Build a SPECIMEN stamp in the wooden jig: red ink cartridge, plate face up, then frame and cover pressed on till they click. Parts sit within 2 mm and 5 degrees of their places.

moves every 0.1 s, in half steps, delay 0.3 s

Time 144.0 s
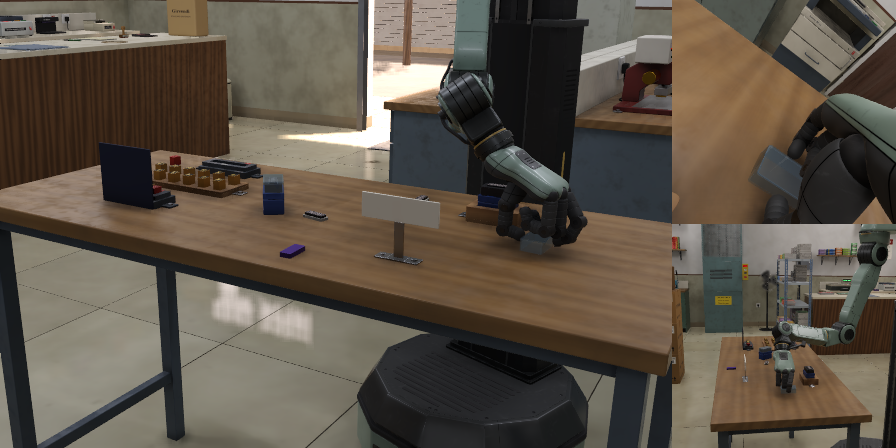C517 R582598545504600497581496441028t522523629i522589630m508552589r487548580e567551645

hold
Rt500502500i500498500
Rt500505500i501495500
Rt500505500
Rt500505500i501495500
Ri500495500
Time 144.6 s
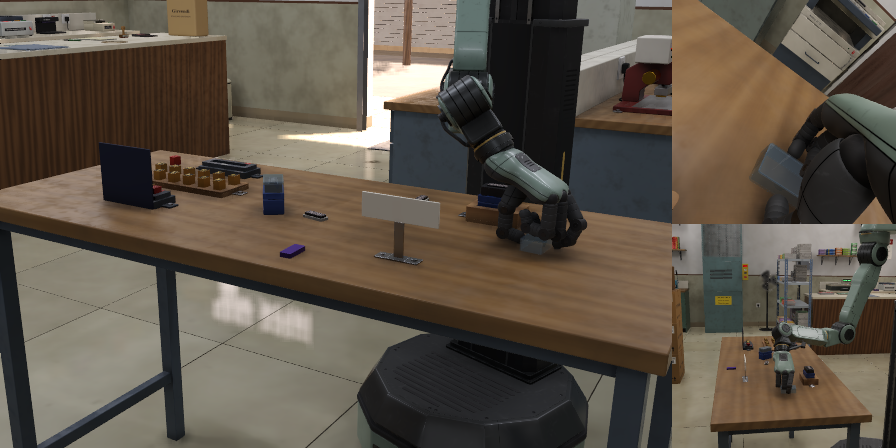C517 R582598545504600497581495441026t522525629i522587630m508552589r487548580e567551645

Ri500495500
Rt500499499i500498499
Rt501504498i501495498m500500497r500500497
Rt501509496i502492496m500499496r500500496
Rt501510497
Rt501511497i502489497m500500496r500500496
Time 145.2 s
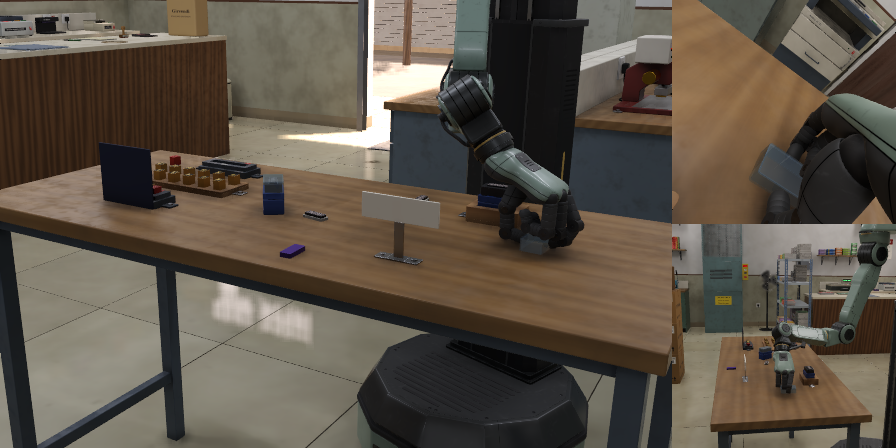C517 R582598545504600497581495441020t522528629i523582630m508552589r487548580e567551645

R500498500m500500496
R500494500m500500496r500500497
R499488502m500500496r500501497
R499482502
R499478502i501489496m500500496r500501497
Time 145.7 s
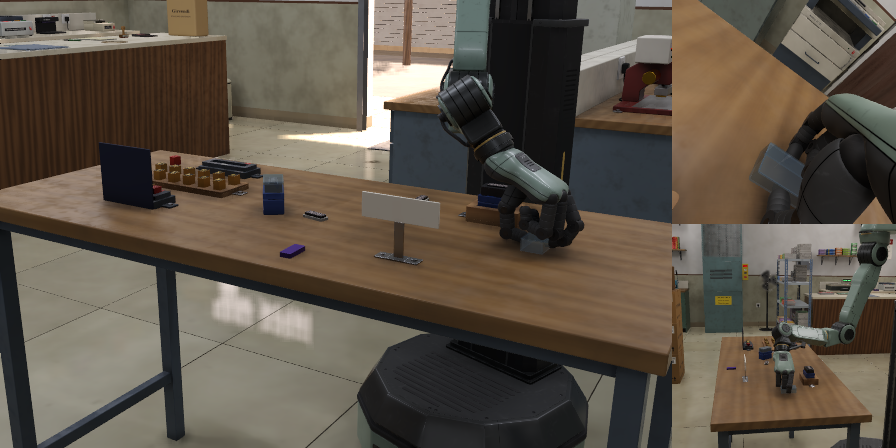C517 R582598545504600497581495441018t523530629i524581630m508552583r487548574e567551645

R498476499
R498476499m500501497r500501497
R500478500
R500484500
R499490502m500501499r500501499
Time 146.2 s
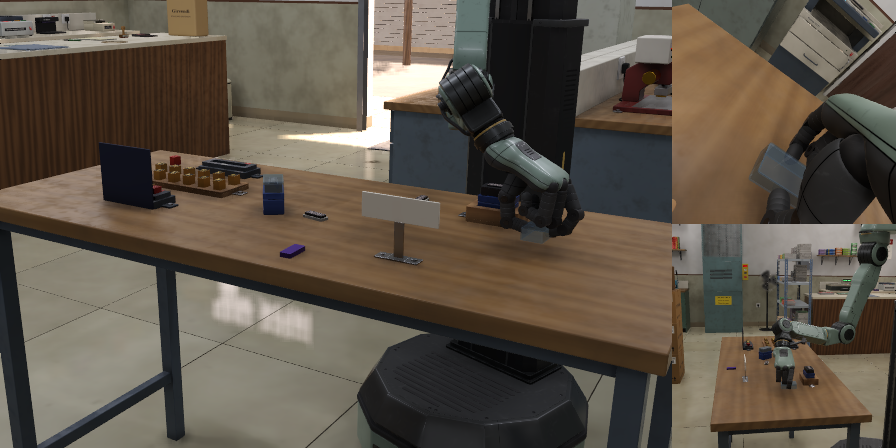C517 R582593546504600497581495441018t523530629i523581630m508552577r487550570e567551644

hold
R500498500
hold
hold
R498494504500504500500
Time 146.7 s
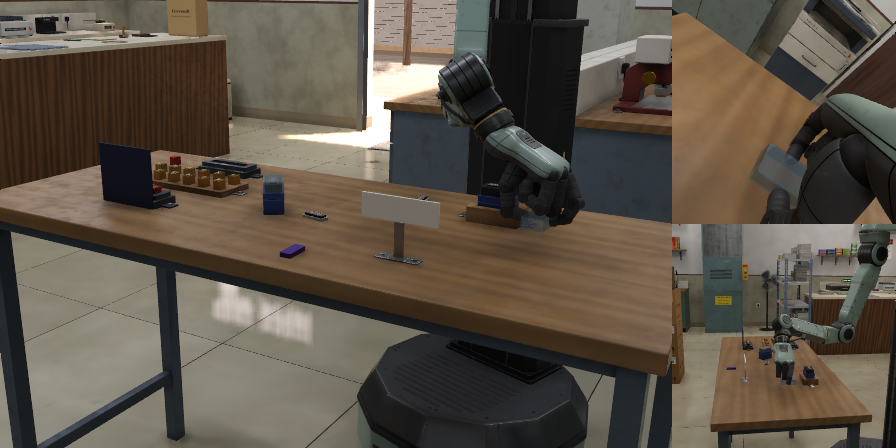C517 R582589546504600497581495441018t523530629i523581630m508554576r486551567e567551644

R496488509498508499500
R495478517496516500500
R493470523494522500500
R492464529492528499500
R489460532490532498500
R489462537491534496500
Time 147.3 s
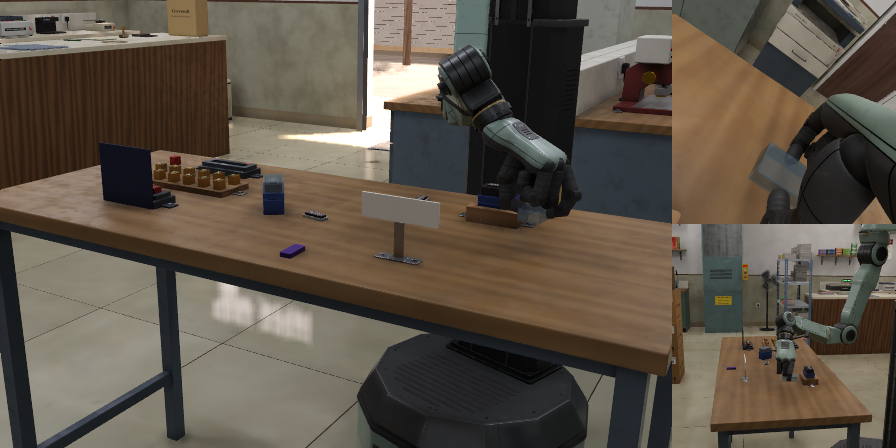C517 R581585549503600494574493433018t523530629i523581630m508554576r486551567e568553650

R489470537491534496500
R489478537491534496500
R489482537493536497500
R487488536495536496500
R487494536497536497500
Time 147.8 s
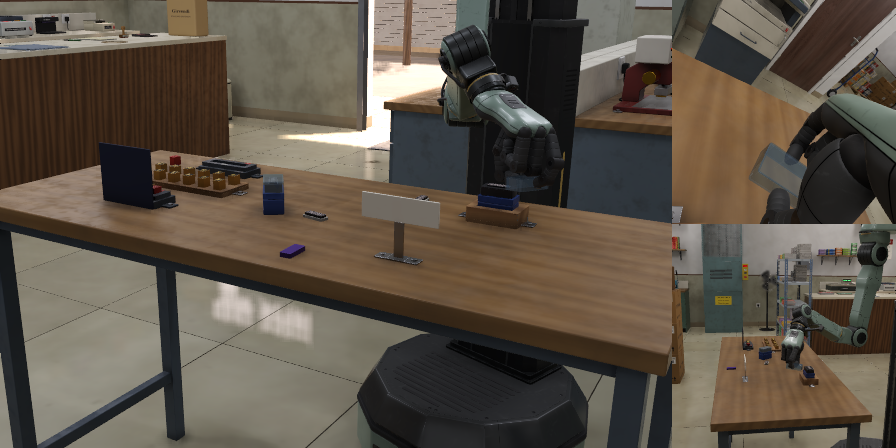C517 R577575558503599483548484414018t523530629i523581630m508554576r486551567e571558669

R487498536500536496500
R489500537500536496500
R488502534502536496500
R488504534504536495500
R488506534507536494500
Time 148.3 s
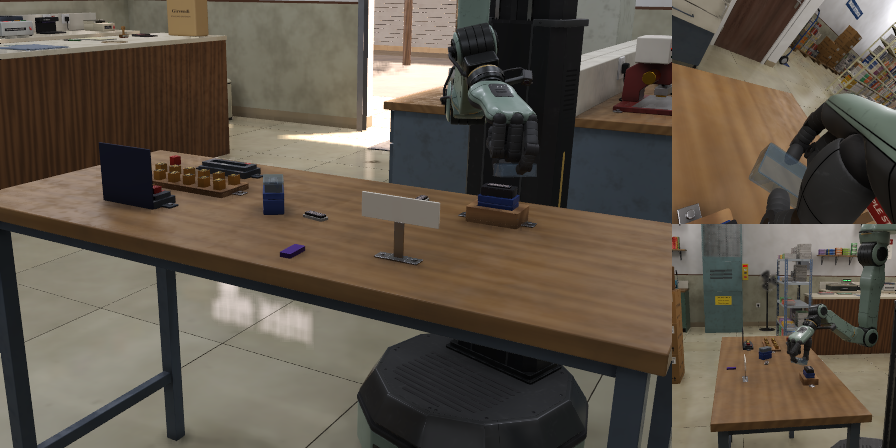C517 R574573568501598480514480403018t523530629i523581630m508554576r486551567e575559685

R489508532509534495500
R489510532510534498500
R489510532512536498500
R489510532512534498500
R490508530512532498500
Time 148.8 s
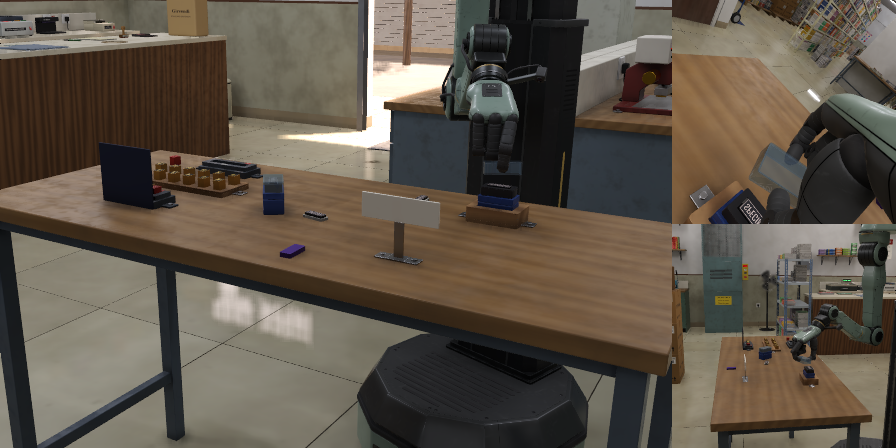C517 R571575578500599486480486403018t523530629i523581630m508554576r486551567e575559694

R489508526512530498500
R492506520510524498500
R496504514507516499500
R499502508504510500500
R498500504
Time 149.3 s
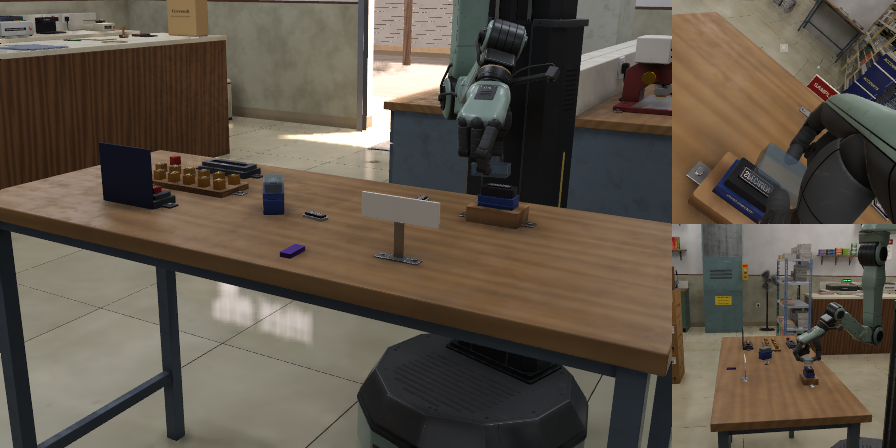C517 R568578586499600496452496412018t523530629i523581630m508554576r486551567e574559695

hold
R500500500502500501500
hold
hold
R503502497
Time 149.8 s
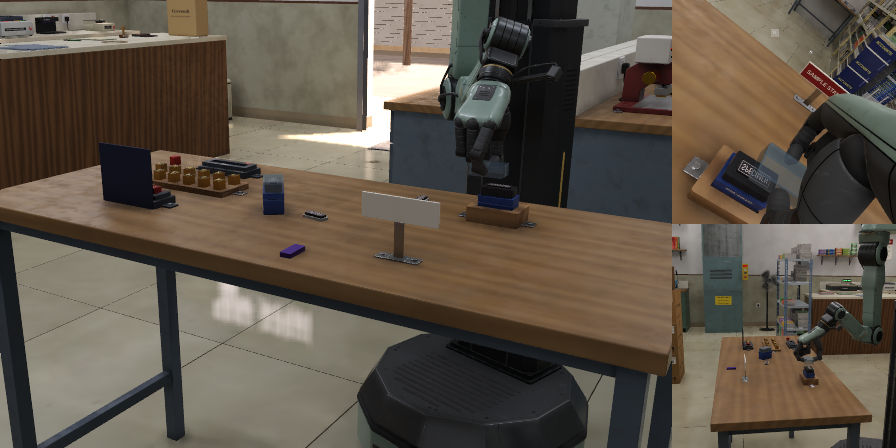C517 R567578587499600498448498415018t523530629i523581630m508554576r486551567e574559694

R509504495
R516506492500498500500t499511496
R521510487
R518512488
R512512492498498499500
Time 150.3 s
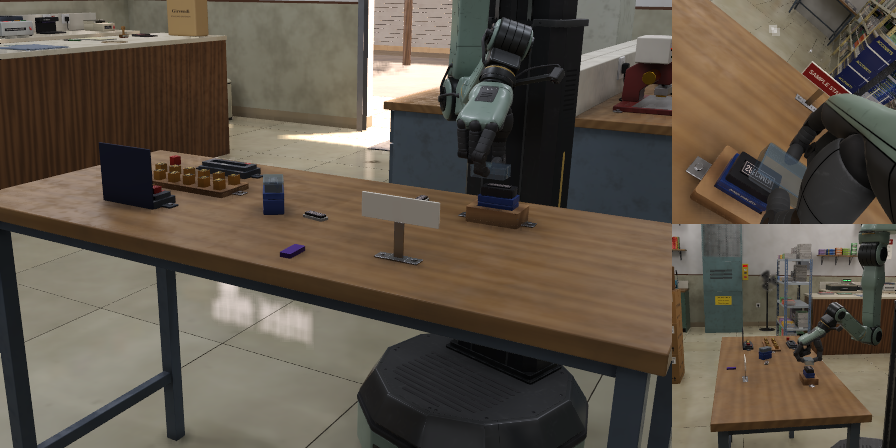C517 R569579586499600498449498414018t523530629i523581630m508554576r486551567e573559693

R505510498
R502508501
R500506500
R500506500
R497506501
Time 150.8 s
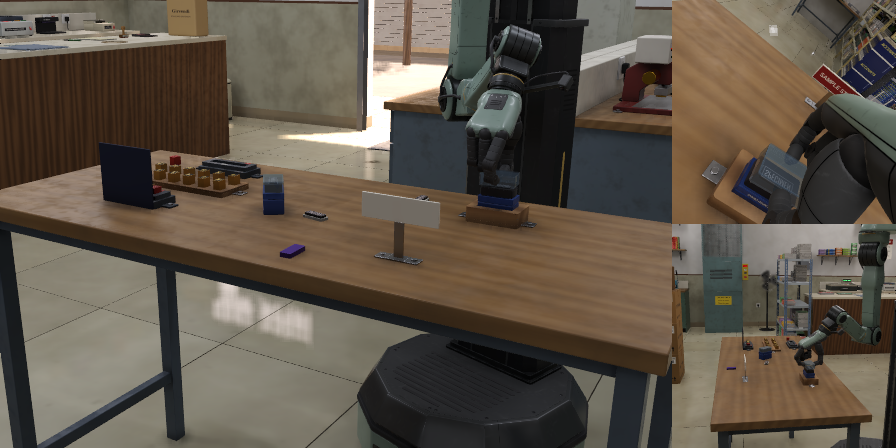C517 R572582584499600498450498414018t521530629i523581631m508554576r486551567e573559692

hold
R498502499
hold
R501500498
R503502499
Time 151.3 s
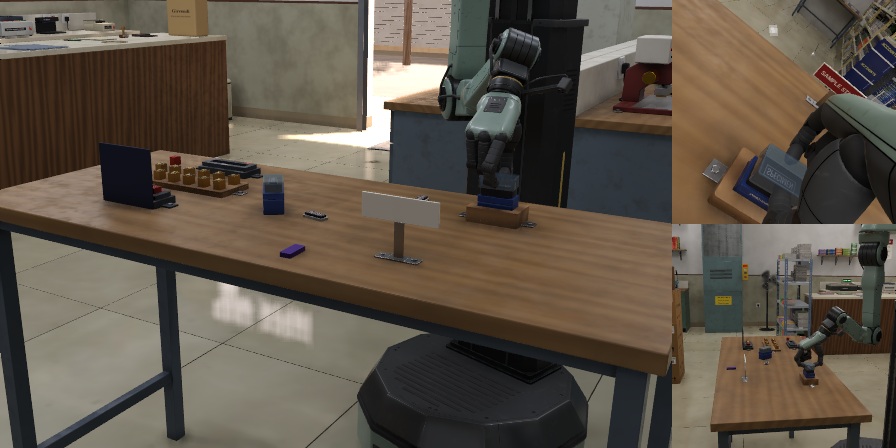C517 R572583584499600498450498414018t521530629i523581631m508554576r486551567e573559693

hold
R502500501
R501500503t501510496i502489495
R498500504
R497500501
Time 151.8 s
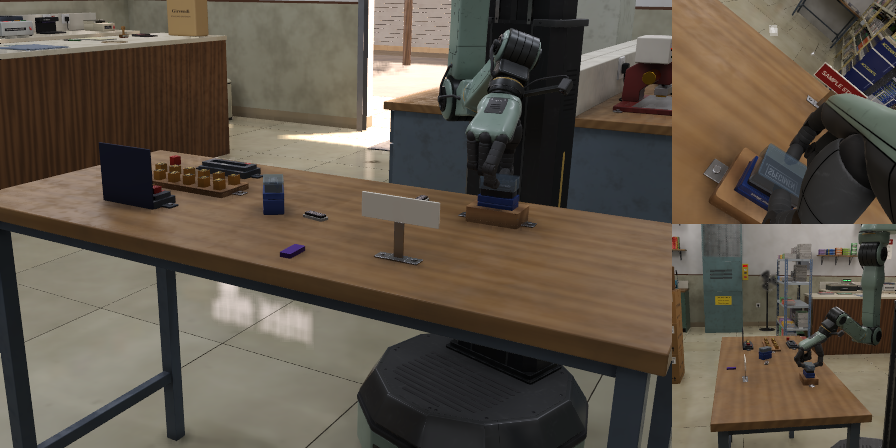C517 R572583584499600498450498414018t521530629i523581631m508554576r486551567e573559693

R496502498
R499504497
R501506498
hold
hold
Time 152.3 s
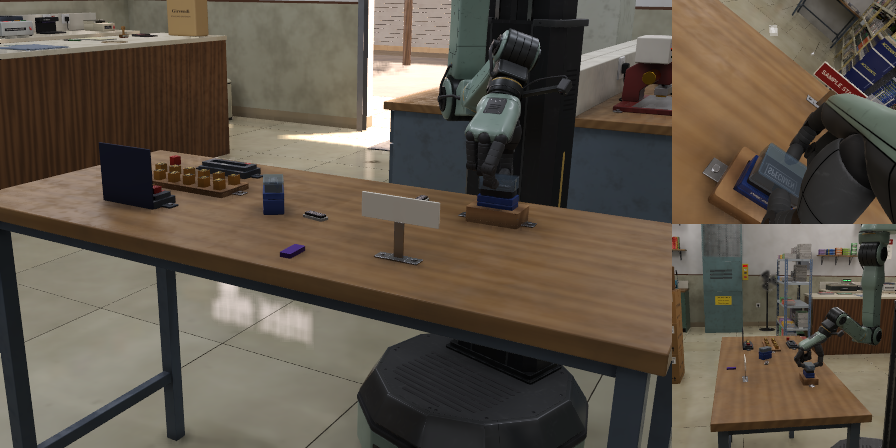C517 R572583584499600498450498414018t522530629i523581630m508554576r486551567e573559693

hold
R500506500500502500500t502516494i503484493
R499512502500504500500t501517493i503483492
R499512502t502519493i504481492
R500510500
R500512500
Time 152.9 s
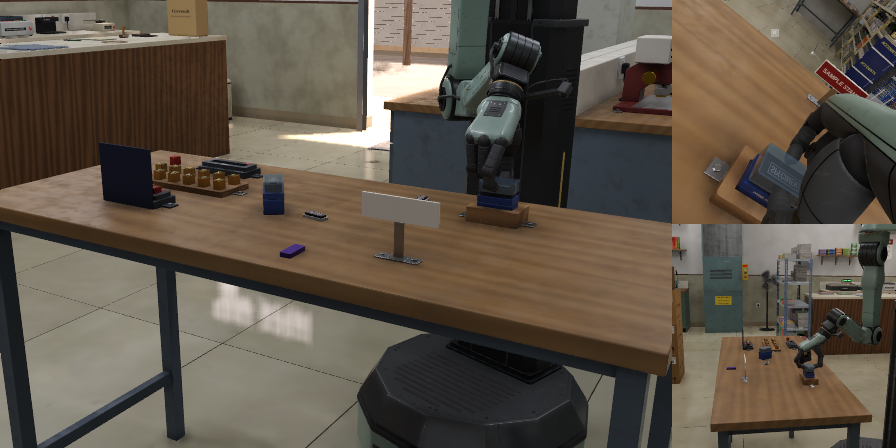C517 R572585584499600498448498414018t522530629i523581630m508554576r486551567e573559694

R500516500
R500522500
R500528500
R500534500
R500538500
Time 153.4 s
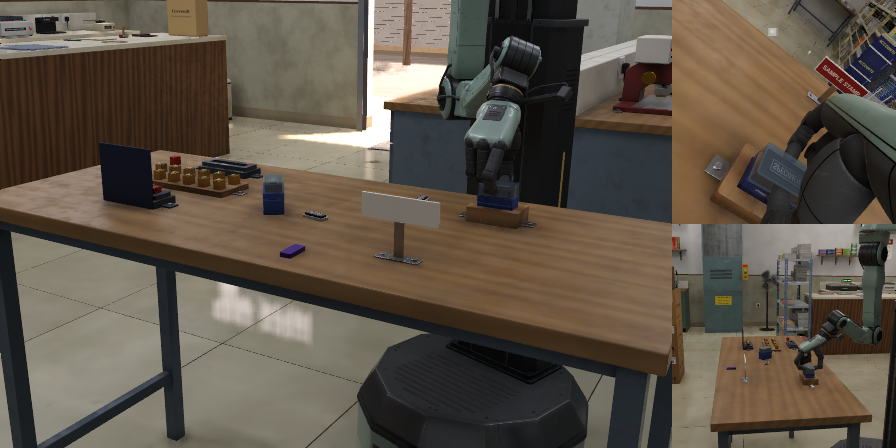C517 R572586584499600497448497415018t523530628i525581630m508554576r486551567e573559694

R500538500
hold
hold
R501526498
R500514500
R500504500
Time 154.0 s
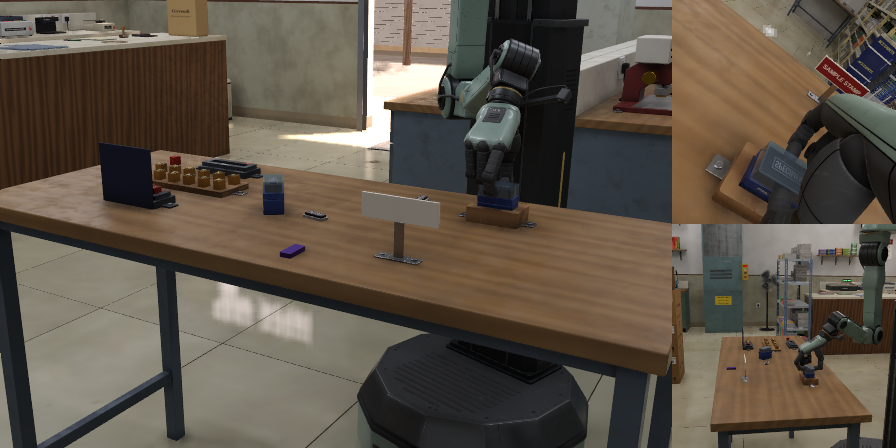C517 R572587584499600496448496415018t523530627i525582629m508554576r486551567e573559695

R500496500
R500492500
R500488500
R500490500
hold
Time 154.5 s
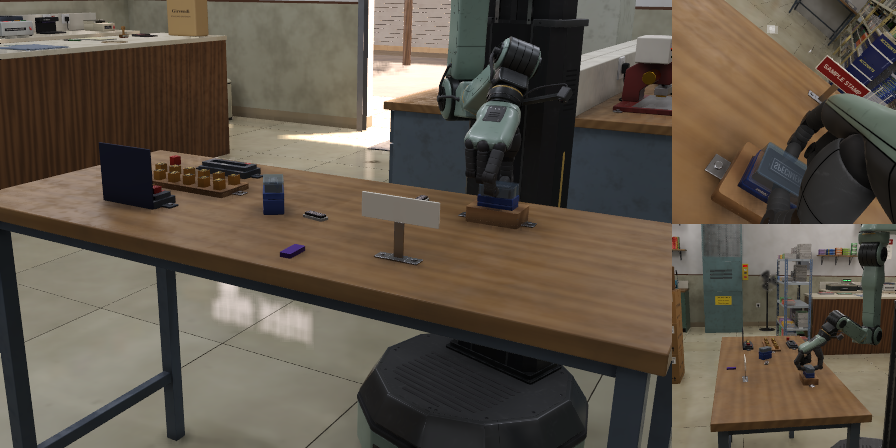C517 R572586584500600498448498415018t523530629i525581631m508554576r486551567e573559694

hold
R500504500
R500508500
R500508500
R500504500t501515494i501486494
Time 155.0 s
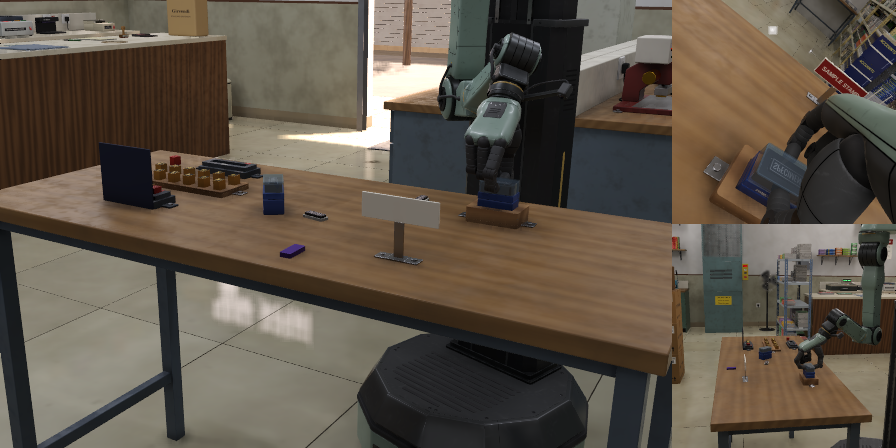C517 R572585584499600498448498415018t523530629i525581631m508554576r486551567e573559694

R500502500t500505498i500495498
Rt500499500i500500501
Ri500501500
Rt500498500
R500502500i500501500
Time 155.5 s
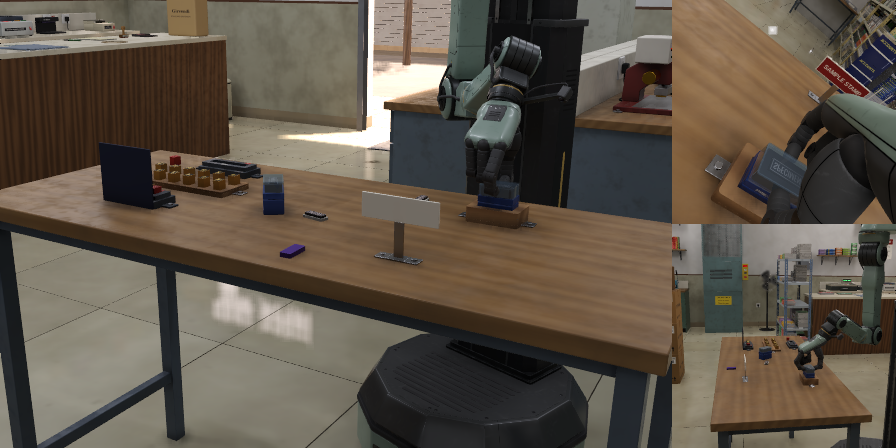C517 R572586584499600498448498415019t522529629i525582631m508554576r486551567e573559694

Rt500497500i500503500
Rt500495500i500504500
hold
Rt500499500i499502500m500499505r500498504
Rt500502499i498501499m500499507r500497507
R500496500m500500507r500498509
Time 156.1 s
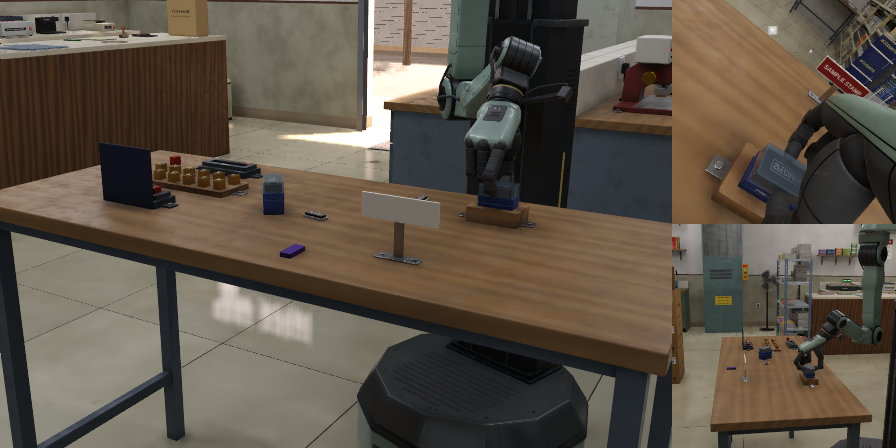C517 R572586584499600498448498415026t522525629i525586631m508554576r486551567e573559694

R500490500m500500507r500499507
R500478500i499500500m500500507r500500505
R500468500498500499500t500498500i499502500r500500503
R501452498494500500500t499495504i498505504m500500503
R499436497487500501500t497492510i498506508r500500501
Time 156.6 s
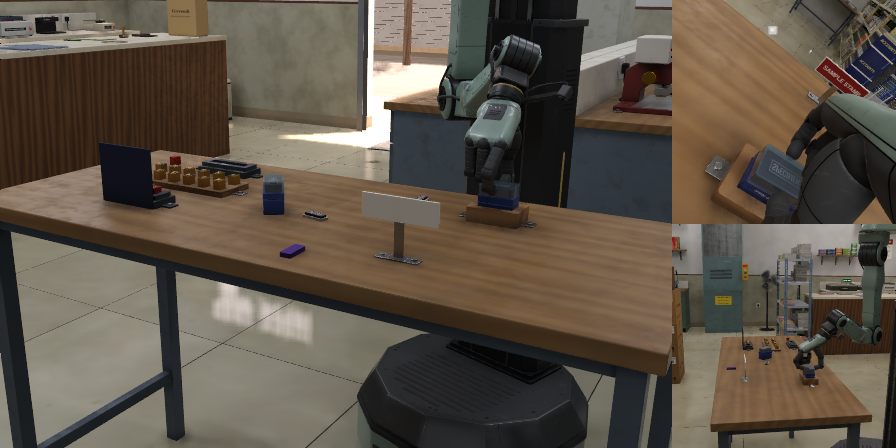C517 R572585584499600498448498415025t522526628i523587630m508553585r487548577e573559693

R500422494480500501500t495490515i497510515
R500416494478500500500t498491515i498508514
R499422493478500500500
R499436493480500501500t501498504i500502503
R500454494487500501500
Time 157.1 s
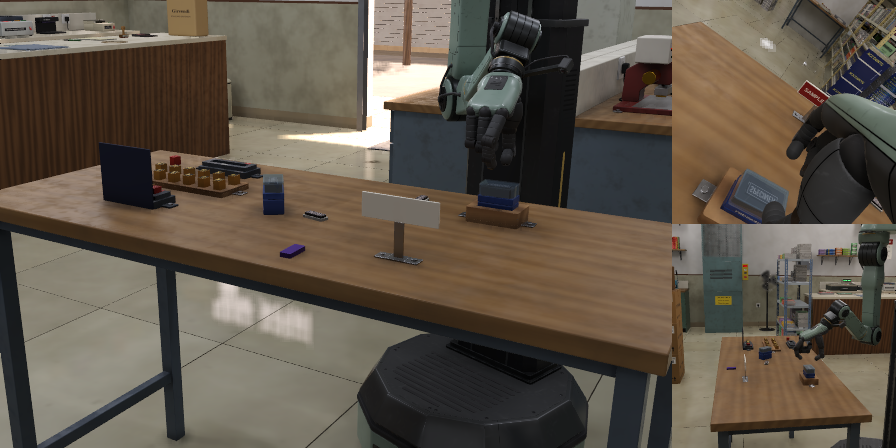C517 R572568583499599486448487415040t519516641i520597643m508553589r487548579e573559692

R502472496491500501500t500499500
R501488498
hold
R498500499
hold
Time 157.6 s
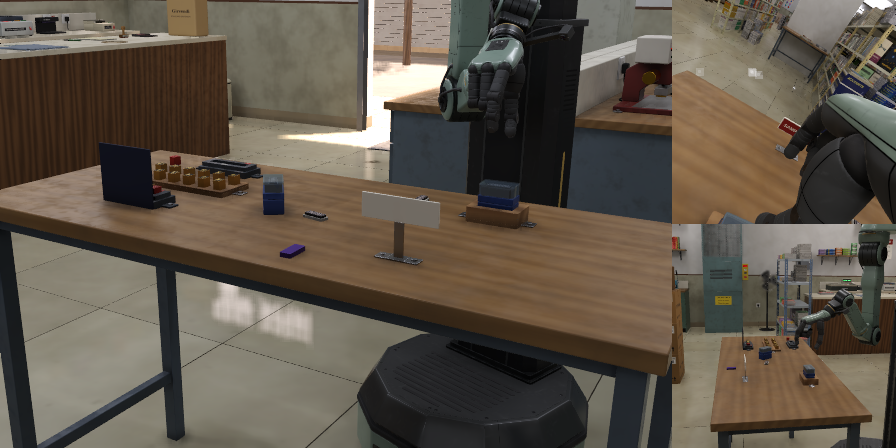C517 R572554581499596472448476418046t519512648i519601648m508553589r487548580e573559691

R500500500
hold
hold
hold
hold
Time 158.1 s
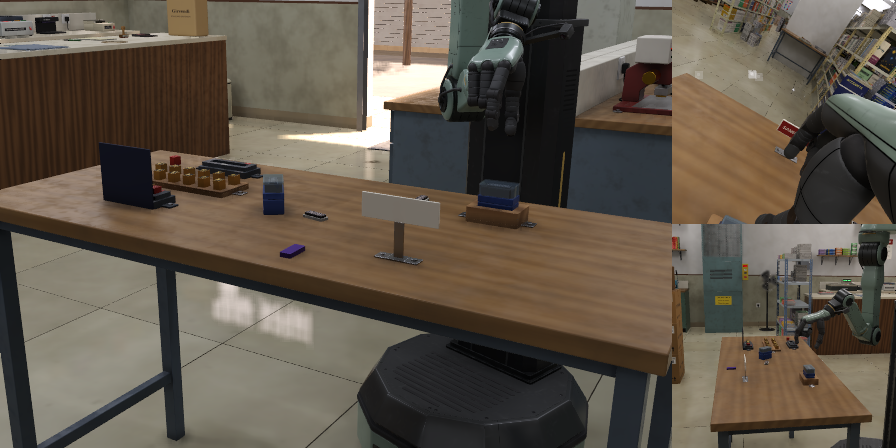C517 R572554581499596472448476418046t519511648i519601648m508553589r487548580e573559691

hold
hold
hold
hold
hold
